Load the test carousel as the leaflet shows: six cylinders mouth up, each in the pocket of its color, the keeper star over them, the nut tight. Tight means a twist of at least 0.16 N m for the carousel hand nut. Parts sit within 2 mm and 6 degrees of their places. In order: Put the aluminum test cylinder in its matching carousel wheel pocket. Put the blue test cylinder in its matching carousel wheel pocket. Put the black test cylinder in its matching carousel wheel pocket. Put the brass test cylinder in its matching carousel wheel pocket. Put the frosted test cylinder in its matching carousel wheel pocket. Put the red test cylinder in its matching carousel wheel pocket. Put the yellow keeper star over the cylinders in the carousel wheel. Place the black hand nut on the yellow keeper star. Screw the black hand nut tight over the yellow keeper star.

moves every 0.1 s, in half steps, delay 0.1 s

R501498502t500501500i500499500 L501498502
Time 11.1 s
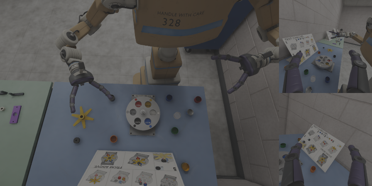C570 R455628285548507412420463453126t500426646i500574647e435638398 L584620313406507467466483592126t500575646i500426647e668635385

R511502503500496500500t500512500i500488500
R531512506500492500500
R552522506504486499500t500510499i500489499
R571530508508480498500t500507499i500490499
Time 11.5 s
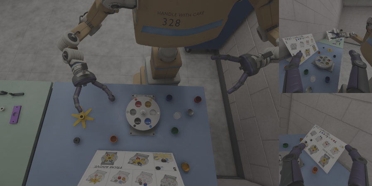C570 R462631286553508416423464448107t500438646i500561647e436639397 L584620313406507467466483592126t500575646i500426647e668635385

R584536509512476499500t500506500i500489500
R592540508516474499500t500506500i500488500
R595542510520474503500t500506500i500488500
R596542509521474502500t500507500i500489500
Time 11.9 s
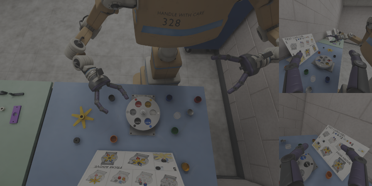C570 R479639287566515426432470433089t500445646i500550647e436640394 L584620313406507467466483592126t500575646i500426647e668635385

R598542509522476504500t500508500i500495500
R596542509521478506500t500508500i500496500
R597542511521480508500t500508500
R597542511521482508500t500499500i500494499
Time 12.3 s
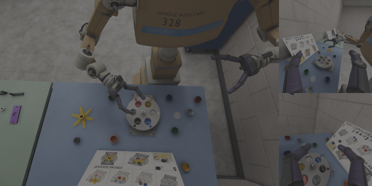C570 R501649289576528442446479419071t500454646i500542647e436642383 L584620313406507467466483592126t500575646i500426647e668635385

R596542509520486511500t500510499i500478496
R596540509518490511500t500502500i500497500
R599542511518494513500t500515498i500487498
R597542511518498513500t500499501i500511502
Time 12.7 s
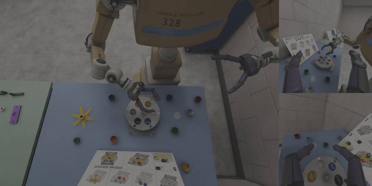C570 R522659292579541454455488412054t500460646i500530645e443646371 L584620313406507467466483592126t500575646i500426647e668635385

R597540511518500513500e579526458
R599542511517502516500t500494501
R596540509515506516500
R596540509515510514500i500502500
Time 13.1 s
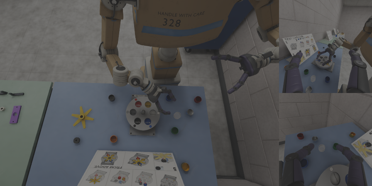C570 R544669294573555460455495411062t500460646i500539647e460652362 L584620313406507467466483592126t500575646i500426647e668635385

R597544511515512514500
R597546511515514514500
R586550508512512513500e563498494
R568556503507508510500e539494482
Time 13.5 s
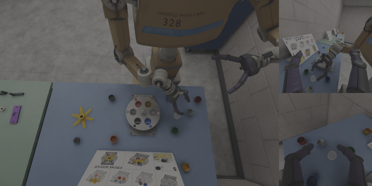C570 R566680296564567462449500414064t500459646i500540647e479654362 L585620313406507467466483592126t500575646i500426647e668635385

R541550498e522494483
R522540496500502500500e511496488
R507526496500502500500
R499512498
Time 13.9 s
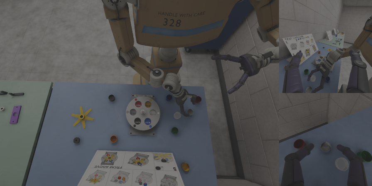C570 R574691295560570462447500415064t500459646i500540647e486653359 L585620313406507467466483592126t500575646i500426647e668635385

R498502501
hold
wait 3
R497496503
R495494504
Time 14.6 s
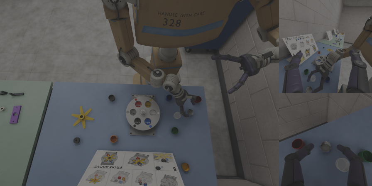C570 R575692295560570462446500416064t500459646i500540647e486653358 L585620313406507467466483592126t500575646i500426647e668635385

hold
hold
R500500500t500501500i500499500
R501514498t500505500i500495500
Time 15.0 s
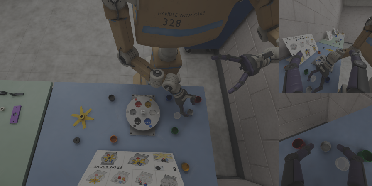C570 R574691295560570462446500416064t500460646i500540647e485653359 L585620313406507467466483592126t500575646i500426647e668635385

R505528496
R507532496t500505500i500495500
R507532494t500505500i500495500
R503524497t500505500i500495500
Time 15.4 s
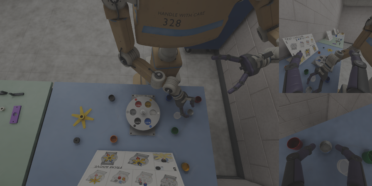C570 R576698294560570462446500416053t500465646i500535647e487653358 L585620313406507467466483592126t500575646i500426647e668635385

R502514499t500505500i500495500
Rt500506500i500495500
R499500502t500506500i500495500
Rt500506500i500495500
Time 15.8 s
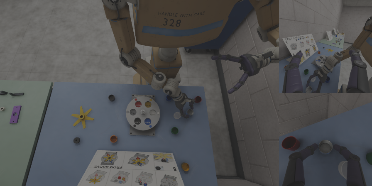C570 R577701293560570462446500416039t500473646i500528647e488652357 L585620313406507467466483592126t500575646i500426647e668635385

Rt500506500i500495500
Rt500503499i500496499
Rt500507497i500488496
Rt500512496i500481494
Rt500513495i500480493
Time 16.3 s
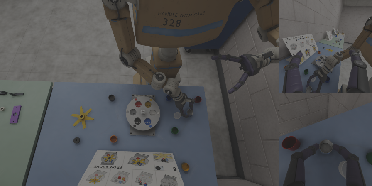C570 R576701293560570462446500416035t500475646i500527647e488652357 L585620313406507467466483592126t500575646i500426647e668635385

R498494501t500514496i500480494
R498480501
R499462502
R497442503
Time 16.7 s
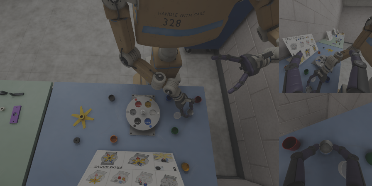C570 R577699293560570462446500416033t500476646i500526646e488652357 L585620313406507467466483592126t500575646i500426647e668635385

R494422502499504498500e499498498
R482410497499512498500e496500501
R463408494499520498500
R436424489498526499500
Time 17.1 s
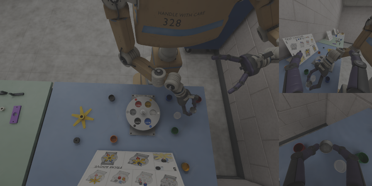C570 R575684293559570459443500418033t500476646i500526646e487652358 L585620313406507467466483592126t500575646i500426647e668635385

R414450484498532499500
R400472479497534497500
R394486481497532497500e422500504
R394492485498528499500e421496507
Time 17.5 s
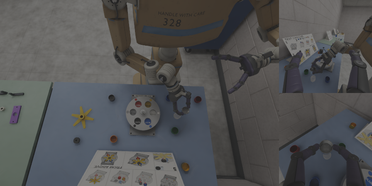C570 R558673289550568446426500432033t500476646i500526646e478654361 L585620313406507467466483592126t500575646i500426647e668635385

R389494491498528499500
R391494499496524499500
R387494506496520499500
R391494511496518499500e429484550
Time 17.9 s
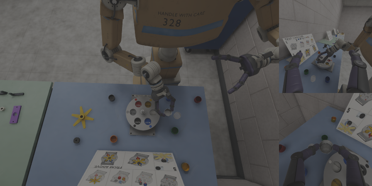C570 R535671287539566436415500448033t500476646i500526646e461653365 L585620313406507467466483592126t500575646i500426647e668635385

R390494516496516499500
R388496516498514499500
R394504516498512499500
R405524517498512499500
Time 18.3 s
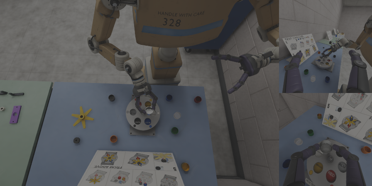C570 R511670290532564430409500458033t500476646i500526646e443646376 L585620313406507467466483592126t500575646i500426647e668635385

R415542516498514499500
R443556511498510501500
R471564507499506502500
R488552503
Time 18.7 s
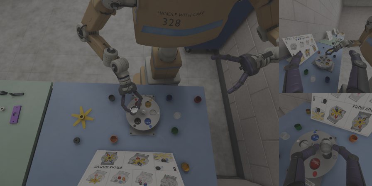C570 R493679292527563427406501466033t500476646i500526646e433639387 L584620313406507467466483592126t500575646i500426647e668635385

R497532503498502501500
R499516502
R501506502
hold
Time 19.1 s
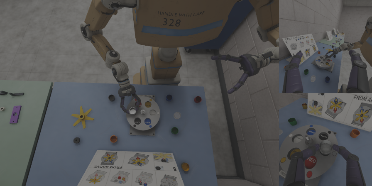C570 R492688292526562426406500467033t500476646i500526646e437641390 L584620313406507467466483592126t500575646i500426647e668635385

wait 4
R501498502
hold
R501496502
R501496502
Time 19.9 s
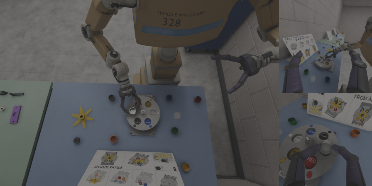C570 R492688292526562426406500467033t500476646i500526646e437642390 L584620313406507467466483592126t500575646i500426647e668635385

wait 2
R499500502
R499502504
R499504504
R499504504
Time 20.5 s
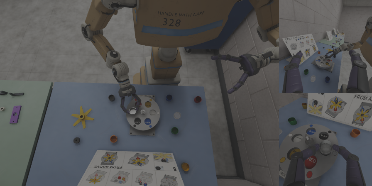C570 R492688293526562426406500467033t500476646i500526646e437642391 L584620313406507467466483592126t500575646i500426647e668635385

R499502504502500501500
R499502504504500501500
R501500502507500502500
R500500500511500503500
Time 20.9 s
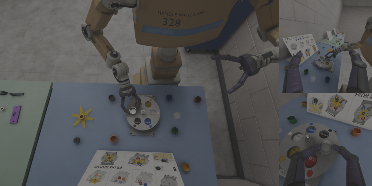C570 R492689293525563427406500467033t500476646i500526646e437642390 L584620313406507467466483592126t500575646i500426647e668635385

R499504498511500503500
R499506498507500504500
R501508502505500503500
R499496504500500500500
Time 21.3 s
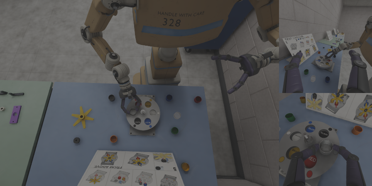C570 R492690292524569431405500467033t500476646i500526646e437642386 L584620313406507467466483592126t500575646i500426647e668635385

hold
hold
hold
hold
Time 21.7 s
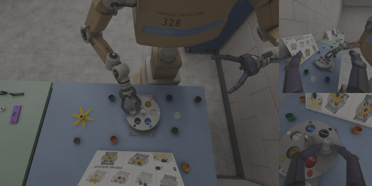C570 R492690293523569431405500468033t500477646i500526646e437642386 L584620313406507467466483592126t500575646i500426647e668635385

hold
R499488502502500501500
R499480502
R500484500500500500500
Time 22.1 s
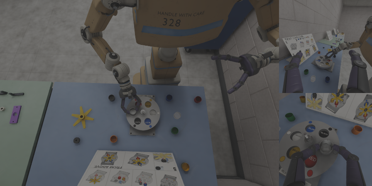C570 R492689293523569432405500467033t500477646i500526647e436642386 L584620313406507467466483592126t500575646i500426647e668635385

R501490502
hold
hold
hold
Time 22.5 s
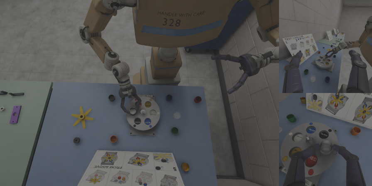C570 R492687293523570432405500467033t500477646i500526647e436641385 L584620313406507467466483592126t500575646i500426647e668635385

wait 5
R502500501495500497500
R502506501486500496500
R501510502482500495500
R497508503486500496500
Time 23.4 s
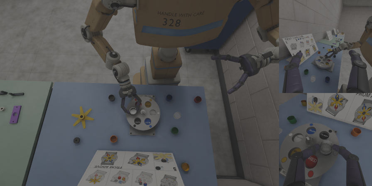C570 R492688293525565428406500467033t500477646i500526647e437642388 L584620313406507467466483592126t500575646i500426647e668635385

R497506503
R497504503500500500500
R499502504502500501500
R501500502507500502500
